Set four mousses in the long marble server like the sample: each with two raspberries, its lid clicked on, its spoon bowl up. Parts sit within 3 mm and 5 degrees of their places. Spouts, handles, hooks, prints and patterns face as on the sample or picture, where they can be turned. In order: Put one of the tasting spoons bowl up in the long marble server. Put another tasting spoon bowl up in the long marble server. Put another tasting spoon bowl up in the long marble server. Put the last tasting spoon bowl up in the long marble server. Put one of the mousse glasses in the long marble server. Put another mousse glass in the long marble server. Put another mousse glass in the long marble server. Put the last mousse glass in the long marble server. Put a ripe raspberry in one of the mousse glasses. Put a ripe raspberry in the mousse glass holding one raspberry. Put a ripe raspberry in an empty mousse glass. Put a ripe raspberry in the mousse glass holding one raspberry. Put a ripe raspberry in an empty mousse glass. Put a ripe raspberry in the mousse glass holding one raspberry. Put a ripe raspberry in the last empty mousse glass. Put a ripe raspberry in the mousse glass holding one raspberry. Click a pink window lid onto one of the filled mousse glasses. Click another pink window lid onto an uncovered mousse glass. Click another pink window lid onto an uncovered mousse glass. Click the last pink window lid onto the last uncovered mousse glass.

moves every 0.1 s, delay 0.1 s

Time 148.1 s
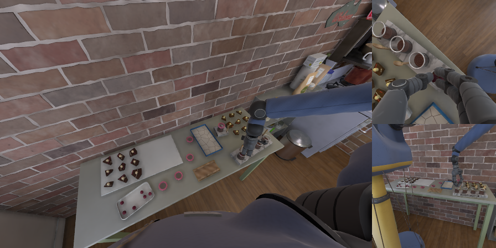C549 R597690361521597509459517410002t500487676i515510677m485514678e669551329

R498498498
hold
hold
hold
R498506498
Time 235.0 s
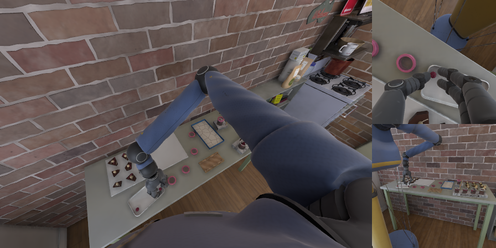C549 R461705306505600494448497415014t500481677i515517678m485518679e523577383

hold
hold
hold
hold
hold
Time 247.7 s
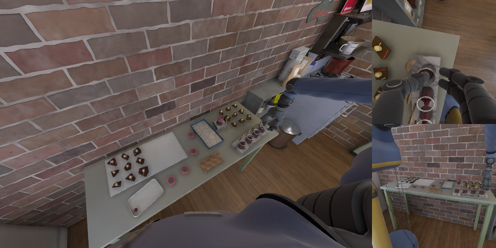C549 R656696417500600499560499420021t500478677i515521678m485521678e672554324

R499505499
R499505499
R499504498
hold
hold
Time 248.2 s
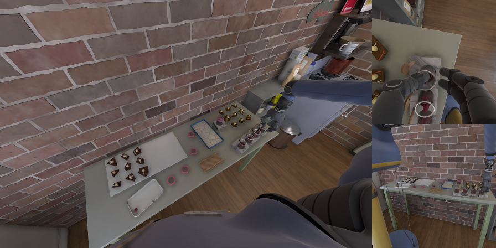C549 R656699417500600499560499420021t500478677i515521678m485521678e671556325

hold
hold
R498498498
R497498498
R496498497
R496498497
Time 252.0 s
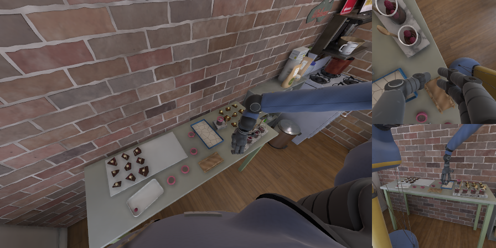C549 R574689361501600498498498400014t500481677i515518678m485517678e667557332

R445499468499513500500e467509538
R445499467500512500500e461509540
R445499466499513500500e456510541
R445498467499513500500e452513540
R445498467499513500500e448514539
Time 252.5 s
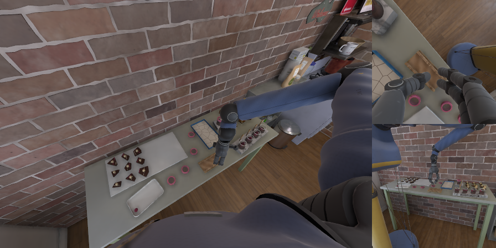C549 R545689343501600496474497403014t500481677i515518678m485517678e645561355

R447499468499512500500e443515536
R449499470499512500500e440512533
R449499470499512500500
R449499470500512500500
R450499470500512500500
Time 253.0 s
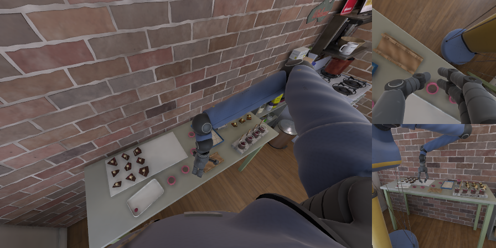C549 R519689328500600495455496411014t500481677i515518678m485517678e609568377

R450499469499512499500e430513518
R450500470499511499500e429511514
R449501471500511500500e432512509
R449504470500512500500e432516503
R448506470500512500500e433519498
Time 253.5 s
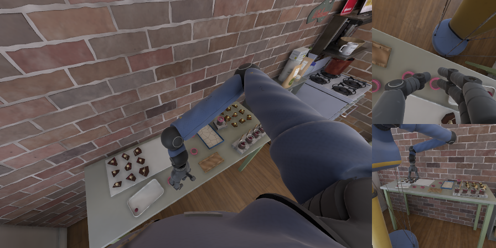C549 R492689311500600494436496423014t500481677i515518678m485517678e567576386

R446510470499513500500e435521493
R446512471499513500500e438519489
R445514470500512500500e440522486
R445513471500512500500e444522483
R445513470500513500500e446522480
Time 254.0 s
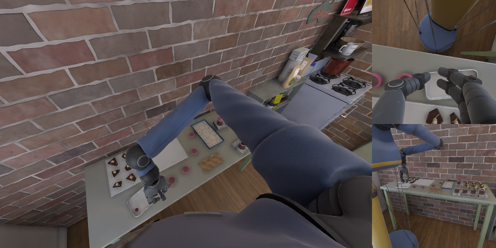C549 R460696293501600493418496443014t500481677i515518678m485517678e528587382

R446513471500513500500e446513479
R449513473500512500500e440488481
R456512478500510500500e444473484
R470512485500506500500e466486488
R484511491499503501500e489503493
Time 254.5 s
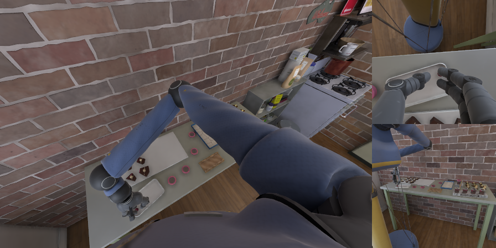C549 R434704280501600493407498462014t500481677i515518678m485517678e494587370

R495506496499502501500
hold
hold
hold
hold
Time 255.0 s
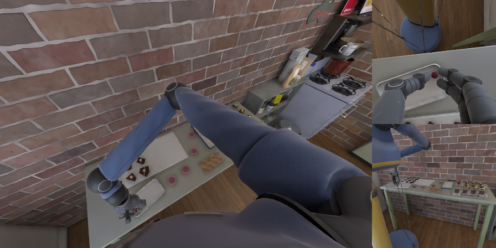C549 R431706278500600492406497465014t500481677i515518678m485517678e490588368

hold
hold
hold
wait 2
R501500500
hold
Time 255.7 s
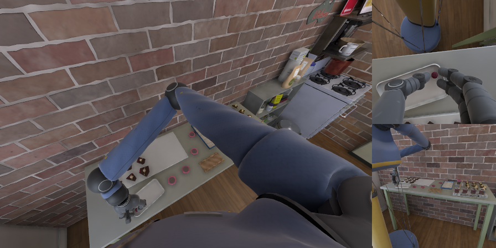C549 R431706278500600492407497465014t500481677i515518678m485517678e491588368

hold
R498506498
R497511497501499501500
R498511498
R499508499
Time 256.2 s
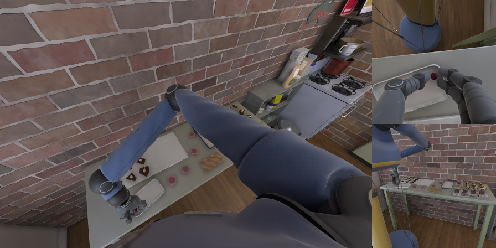C549 R431710278500600492407497464014t500481677i515518678m485517678e490590367

hold
R500500499
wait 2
Rt500506500i500496500m500495500
hold
Rt500506500i500496500m500495500
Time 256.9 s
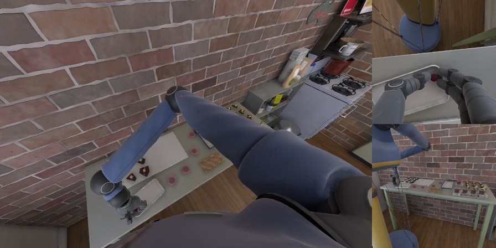C549 R431711278499600492407497464012t500482677i515517678m485517678e491591367

Rt500506500i500495500m500495500
Rt500501499m500500499
Ri500495500m500500499
Ri500495500
Rt500504499i500500499m500497499
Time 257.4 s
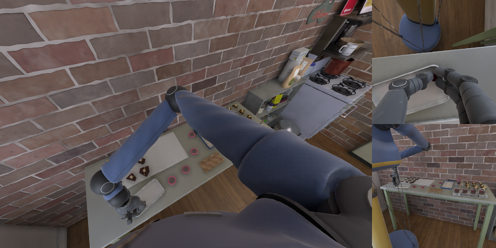C549 R431711278499600492407497464003t500487677i515510678m485514678e491591367

hold
Ri500502500
Rm500496499
hold
hold
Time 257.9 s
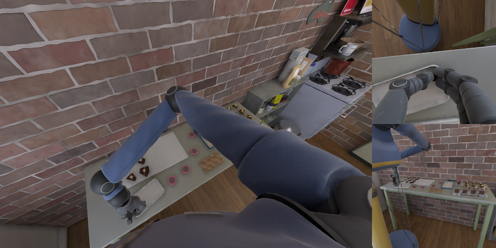C549 R431711278499600492407497464001t500488677i515510678m485514678e491591367

R504489501
R510480504500499499500
R525479512500498499500
R540481520500497499500e534480521
R549482525501496499500e543477525
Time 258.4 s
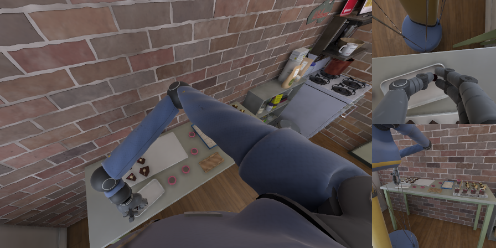C549 R434706280500600492407497463001t500488677i515510678m485514678e495587371

R551483526501496498500e546479523
R552483526500496498500e551477522
R550483526500496498500
R550483526501497498500
R550483526501497498500
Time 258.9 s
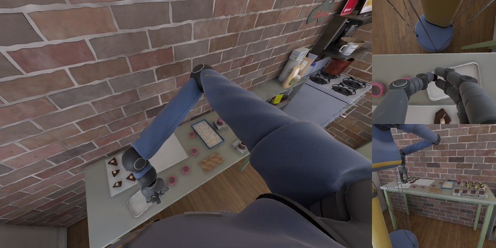C549 R464696296502600494411499455001t500488677i515510678m485514678e520574383

R550484526501496497500
R551486527501496497500e560474509
R551490528500496498500
R550494528500496498500
R551497530501496497500
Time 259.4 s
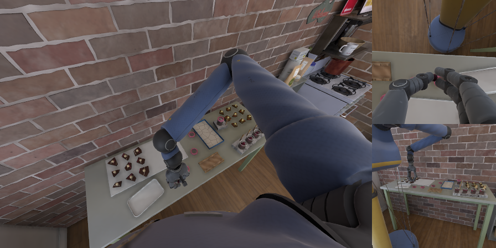C549 R492688312505600496414502449001t500488677i515510678m485514678e554562389

R550498530501496497500e570485493
R550499530501496498500e574485488
R550499530501496498500e574486484
R550499530501496498500e571486479
R550498530501497498500e570487475
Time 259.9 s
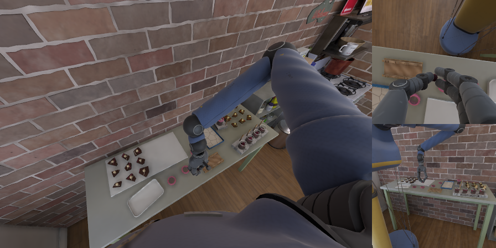C549 R520688329508600497418505442001t500488677i515510678m485514678e593554384

R550499530501497498500
R550499530501496498500
R550499530501496498500e559489466
R550498530501496498500e552489466
R549498531501496498500e550491464
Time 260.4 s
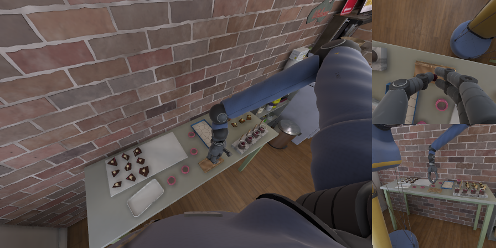C549 R548688347511599499423507437001t500488677i515510678m485514678e629548368

R550498530501496498500
R550499529501496498500
R550498530501496498500e539506463
R550499530501497497500e536511464
R550499530501497497500
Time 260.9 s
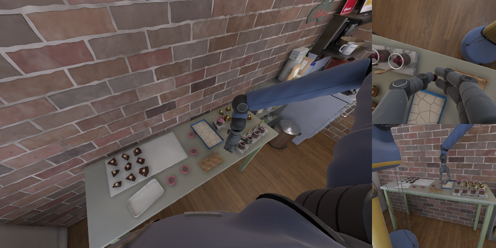C549 R576688365513599500428510431001t500488677i515510678m485514678e654546347

R549499531501496498500
R549499532501496498500e523507471
R549498532501496498500e520511474
R549498533501496498500e515508480
R547497533502496498500e510501486
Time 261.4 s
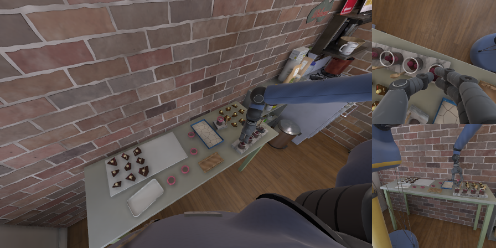C549 R601688382516599501433512427001t500488677i515510678m485514678e668550331

R547498534502496497500
R547498534501496497500
R547499534501496498500
R547499534501497498500e499499501
R546498533501497498500
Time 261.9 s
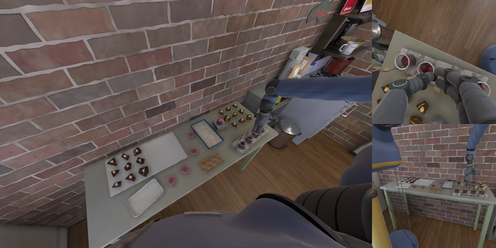C549 R631688403519598503440514421001t500488677i515510678m485514678e672550325

R539497529501496498500e499507503
R533499522501497497500e498509503
R522502516e497507505
R513504510501499499500e496506506
R505503504501499499500
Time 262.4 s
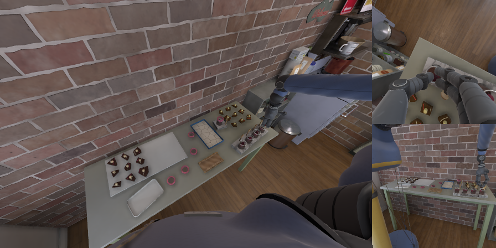C549 R651689417521598504444516419001t500488677i515510678m485514678e670552326

hold
hold
R499498498
hold
hold
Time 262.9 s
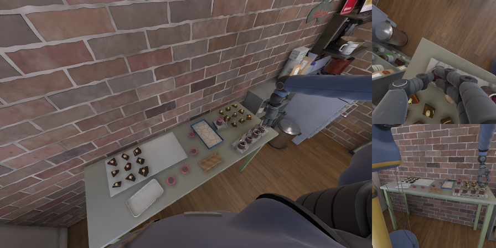C549 R653690420522597505445517418001t500488677i515510678m485514678e670553327

hold
hold
hold
R498497498
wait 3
R500506498
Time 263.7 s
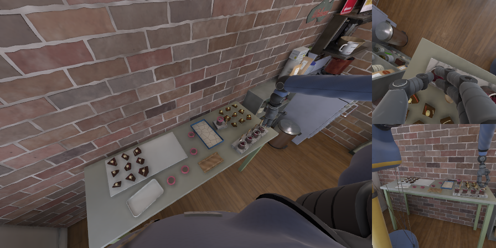C549 R653690419522597505445517418001t500488677i515510678m485514678e670552327

R500512498
R500509498
hold
hold
hold
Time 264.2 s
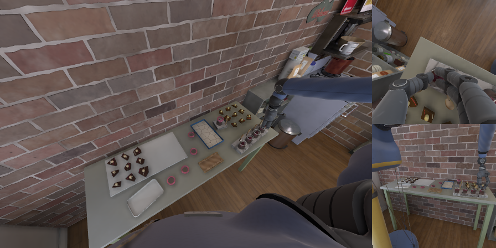C549 R653694419522597505445517418001t500488677i515510678m485514678e670554328

hold
Rt500501500m500497499
Rm500499500
Rt500499500i500501500m500501500
Rt500498500i500503500m500502500
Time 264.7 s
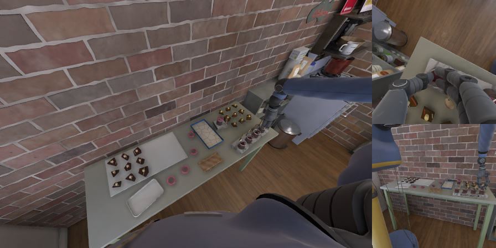C549 R653694419522597505445517418002t500488677i515510678m485514678e670554328

Rt500496500i500504500m500504500
Rt500496500i500505500m500505500
Rt500495500i500505501m500502500
Ri500504500
hold
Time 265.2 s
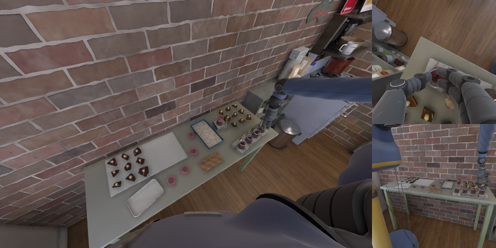C549 R653694419522597505445517418010t500484677i515515678m485518679e670554328

Ri500501500
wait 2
R494487494500498500500t500492500i500508500m500507500
R487478488499496500500t500484500i500516500m500516500
R473481476498493501500t500477500i500523500m500523500
R459488466497489501500t500477499i500523500m500523499e506497492
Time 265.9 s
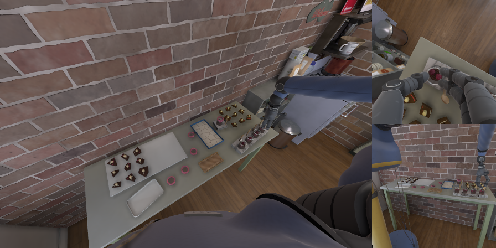C549 R652691417522597506447517417022t500477677i515521678m485521678e671553325

R453492461496487501500i500516500
R451493460496487502500
R451494460496487502500m500503500
R450494461496487502500e498498503
R448495464496487502500e494497509
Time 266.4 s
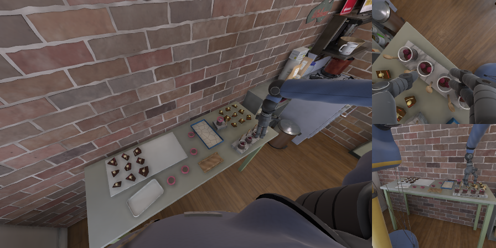C549 R629686399519598506466512407073t500451676i515547678m485547678e675552320

R445497467496486502500e491498513
R445499470496487502500e487499519
R444499471496487502500e485501523
R443499471497486503500e483501525
R443499470497486503500
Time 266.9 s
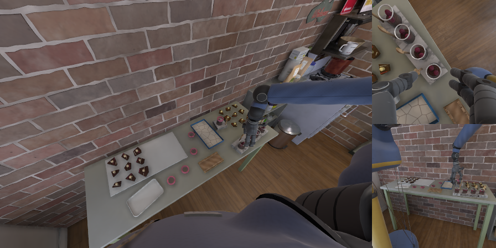C549 R598684379515599504493505400074t500451676i515547678m485547678e669551329

R444499471497487502500
R444499471497487502500e472502534
R443500471497487502500e469502534
R444499472497487503500e468503534
R443500471498486503500
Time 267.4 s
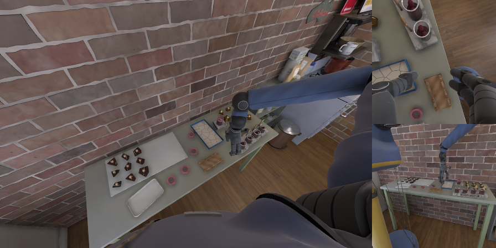C549 R570684365511599503517501401074t500451676i515547678m485547678e653551348

R444501471498486502500
R444503475498486502500e453510535
R443510477498486503500e449512533
R442516480498486503500
R444520484499487502500
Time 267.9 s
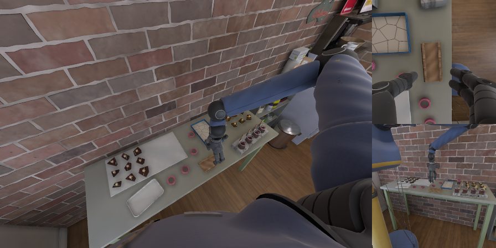C549 R540686350506600502542499409074t500451676i515547678m485547678e625555370

R445521485499487502500
R445522485499487503500e450524518
R448520485499487503500e453521514
R454519487499488503500e459523508
R468518491500493502500e475520504
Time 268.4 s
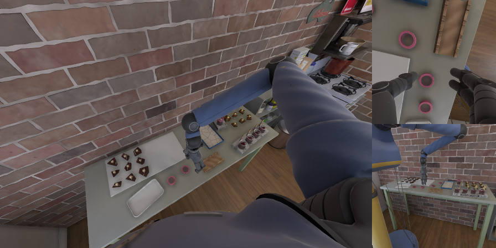C549 R509697341502600500564499423074t500451676i515547678m485547678e592568383

R483516495500496502500
R494510497
hold
hold
hold
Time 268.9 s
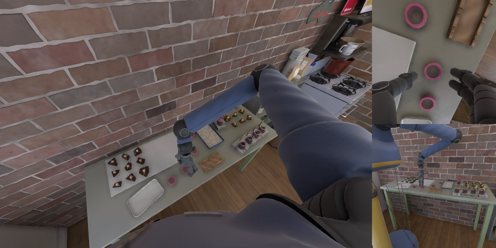C549 R497706338500600500572500430074t500451676i515547678m485547678e584576384

hold
hold
R499499499
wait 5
R500500499
hold
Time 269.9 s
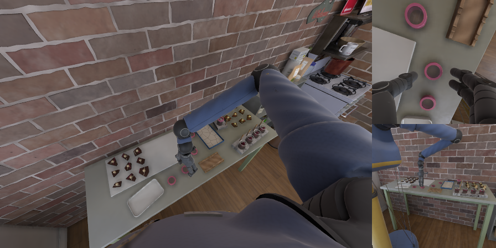C549 R497706338500600500571500430074t500451676i515547678m485547678e584576384

hold
hold
R499508500501500499500t500505500i500495500m500495500
R499518502
R499520501t500504500i500497500m500497500
